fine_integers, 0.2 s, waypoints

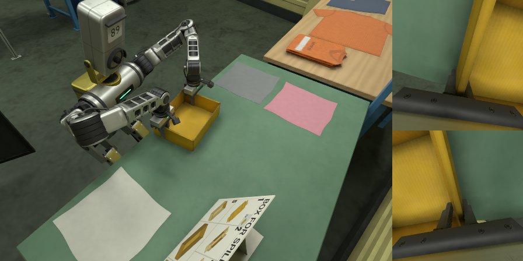R 326 -30 860, 0 2 -100, -4 -100 -2, 24. L 339 223 840, 1 0 -100, -4 -100 0, 9. Base. Camera 729 -552 1622, -28 59 -76, 89 45 2
32584,-3016,85984,-31201,697,-56,2365,33907,22292,83985,31389,-643,122,907,0,0,0

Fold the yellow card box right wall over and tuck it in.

32594,-3135,86084,-31389,702,28,1565,33879,22473,83694,31410,-663,-46,706,-1,-1,0
